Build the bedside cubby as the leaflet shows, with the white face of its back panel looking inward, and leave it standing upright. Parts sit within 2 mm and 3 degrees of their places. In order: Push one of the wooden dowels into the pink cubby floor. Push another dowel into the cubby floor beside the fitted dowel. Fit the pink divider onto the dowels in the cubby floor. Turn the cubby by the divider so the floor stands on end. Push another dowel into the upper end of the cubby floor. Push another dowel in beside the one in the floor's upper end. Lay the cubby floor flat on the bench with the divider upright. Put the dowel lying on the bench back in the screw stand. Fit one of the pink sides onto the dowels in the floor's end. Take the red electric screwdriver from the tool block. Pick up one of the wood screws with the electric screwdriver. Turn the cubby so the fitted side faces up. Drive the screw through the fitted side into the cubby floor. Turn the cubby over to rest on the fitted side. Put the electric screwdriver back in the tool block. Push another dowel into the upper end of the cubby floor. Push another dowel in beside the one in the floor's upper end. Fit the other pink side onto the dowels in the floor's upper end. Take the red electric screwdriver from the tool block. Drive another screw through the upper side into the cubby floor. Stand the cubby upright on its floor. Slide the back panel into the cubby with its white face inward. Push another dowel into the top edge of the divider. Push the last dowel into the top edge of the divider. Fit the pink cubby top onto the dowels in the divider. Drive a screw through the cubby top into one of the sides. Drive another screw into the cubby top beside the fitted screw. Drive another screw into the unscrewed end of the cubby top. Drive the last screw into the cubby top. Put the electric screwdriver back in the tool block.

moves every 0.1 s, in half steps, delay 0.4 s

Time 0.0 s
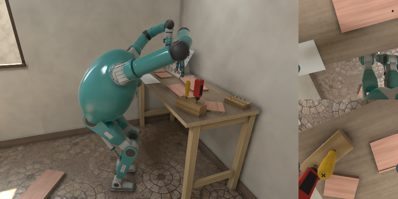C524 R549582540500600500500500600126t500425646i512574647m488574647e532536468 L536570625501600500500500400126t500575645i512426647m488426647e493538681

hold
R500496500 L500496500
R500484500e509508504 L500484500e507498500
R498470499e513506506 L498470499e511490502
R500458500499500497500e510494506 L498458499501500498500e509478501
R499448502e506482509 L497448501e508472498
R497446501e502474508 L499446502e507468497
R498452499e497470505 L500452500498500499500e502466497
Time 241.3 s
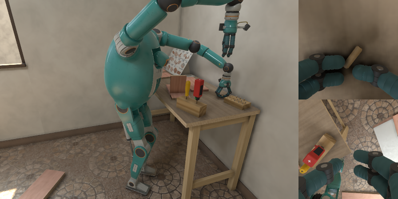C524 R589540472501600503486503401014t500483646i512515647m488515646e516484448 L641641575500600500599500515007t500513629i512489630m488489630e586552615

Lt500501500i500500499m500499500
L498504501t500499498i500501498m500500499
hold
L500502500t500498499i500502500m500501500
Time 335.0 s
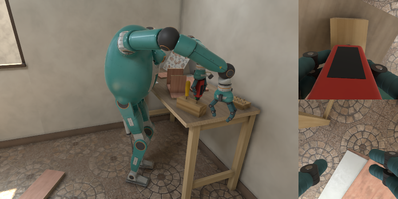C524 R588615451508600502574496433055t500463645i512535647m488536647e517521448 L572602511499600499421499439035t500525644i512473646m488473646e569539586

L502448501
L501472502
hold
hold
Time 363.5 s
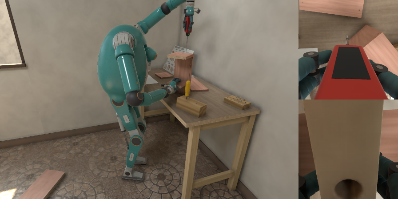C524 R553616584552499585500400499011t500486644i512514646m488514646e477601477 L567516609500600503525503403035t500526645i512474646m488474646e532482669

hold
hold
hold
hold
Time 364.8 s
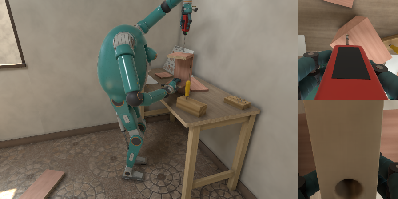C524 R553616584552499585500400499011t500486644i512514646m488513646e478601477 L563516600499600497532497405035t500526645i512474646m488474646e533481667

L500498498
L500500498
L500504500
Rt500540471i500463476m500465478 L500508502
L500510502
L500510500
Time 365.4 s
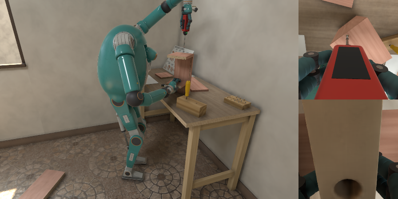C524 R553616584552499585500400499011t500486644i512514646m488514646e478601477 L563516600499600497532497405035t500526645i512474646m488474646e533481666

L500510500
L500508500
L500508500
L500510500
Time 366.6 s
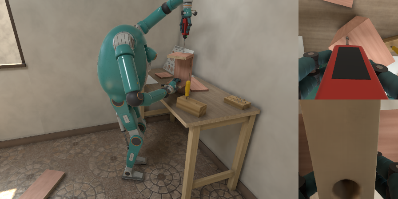C524 R553616584552499585500400500011t500486644i512514646m488513646e478601477 L562522600500600497532497405035t500526645i512474645m488474646e534483668

hold
hold
L500500500
L500506500
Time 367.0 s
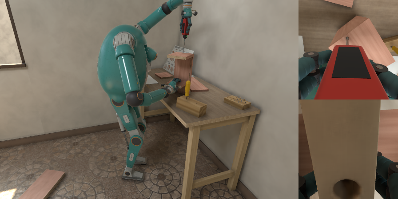C524 R553616584552499585500400499011t500485644i512513646m488513646e477601477 L563522600499600497532497405035t500526645i512474645m488474646e534483668

Rt500541471m500466480 L500512500
L500518500
L500522500
L500526500t500455474i500539480m500537483
L502528502t500454470i500537484m500537484
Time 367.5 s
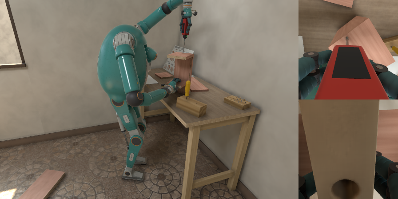C524 R553615584552499585500400500011t500485644i512513646m488513646e477601477 L563522600500600496532497405035t500526645i512474645m488474645e534483668

L502530502
hold
L502530502
hold
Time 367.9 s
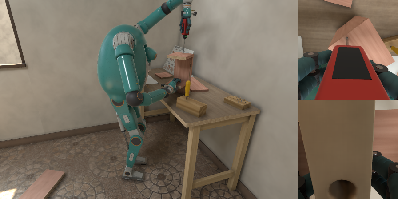C524 R553616584552499585500400499011t500485644i512513646m488513646e477601477 L562522599500600496532496405034t500526645i512474645m488474645e534484668

hold
hold
L502528502
L502528502
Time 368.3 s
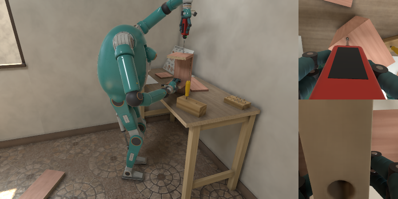C524 R553616584552499585500400499011t500485644i512513646m488513646e477601477 L562523600500600496532496405034t500525644i512473645m488473645e534484668

hold
L502528502
L502528502
L502528502
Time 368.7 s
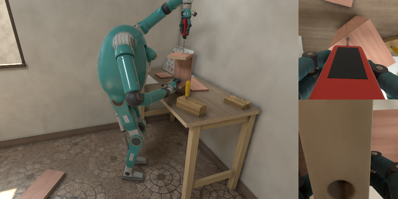C524 R553616584552499585500400499011t500485644i512513646m488513646e477601477 L562523600500600496532497405034t500525644i512473645m488473645e534484668

L504530502
hold
hold
L502530500
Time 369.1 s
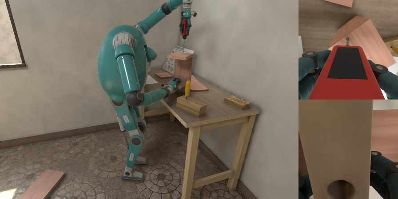C524 R553616584552499585500400499011t500485644i512513646m488513646e477601477 L562523600500600496533496406034t500525644i512473645m488473645e534484669

hold
hold
L502530502
L502530502
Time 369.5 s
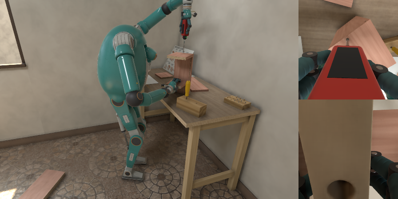C524 R553616584552499585500400499011t500485644i512513646m488513646e477601477 L562524600500600496533496406034t500525644i512473645m488473645e534484669

hold
L502530502
hold
L502530500
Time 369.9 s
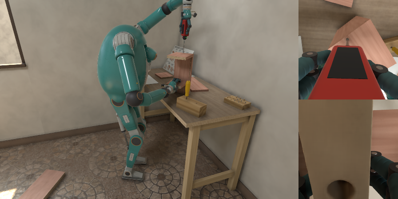C524 R553616584552499585500400499011t500485644i512513646m488513646e477601477 L562524600500600496533496406034t500525644i512473645m488473645e534484669

L504530500
hold
L502532502
hold
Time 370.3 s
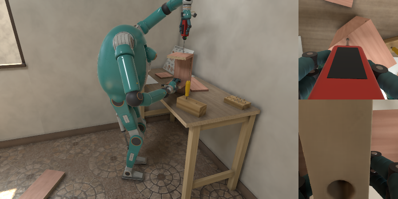C524 R553616584552499585500400499011t500485644i512513646m488513646e477601477 L562525600500600496533496406034t500525644i512473645m488473645e534484669

hold
hold
hold
L502530500
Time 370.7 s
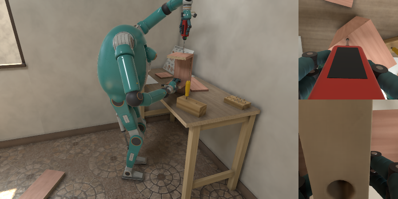C524 R553616584552499585500400500011t500485644i512513646m488513646e477601477 L562525600500600496533497406034t500525644i512473645m488473645e534485669

L502532500
hold
hold
hold
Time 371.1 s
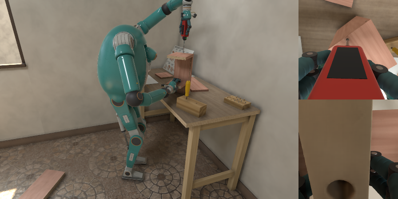C524 R553616584552499585500400499011t500485644i512513646m488513646e477601477 L562525600500600496533497406034t500525644i512473645m488473645e534485669

L504530502
L504532502
hold
L502530500
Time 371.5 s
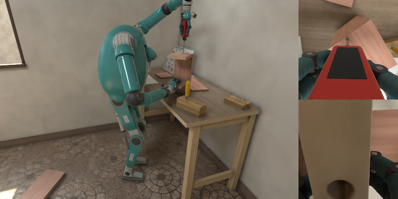C524 R553616584552499585500400499011t500485644i512513646m488513646e477601477 L562526600500600496533497406034t500525644i512473645m488473645e534485669

L502530500
L502530500
L502532500
hold
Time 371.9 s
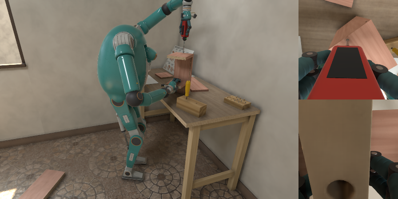C524 R553616584552499585500400500011t500485644i512513646m488513646e477601477 L562526600500600496533496406034t500525644i512473645m488473645e534485669

hold
hold
hold
L502530502
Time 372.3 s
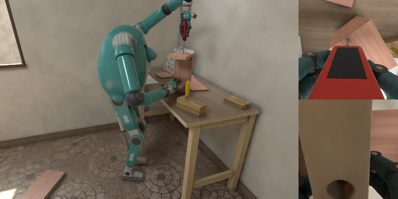C524 R553616584552499585500400500011t500485644i512513646m488513646e477601477 L562526600500600496534497406034t500525644i512473645m488473645e535485669

L502532502
Rt500542470i500465478m500467481
hold
L502530500
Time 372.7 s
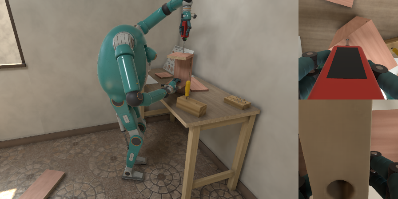C524 R553616584552499585500400500011t500485644i512513646m488513646e477601477 L562527600500600496534497406034t500525644i512473645m488473645e535485669

L502530500
L502530500
hold
hold
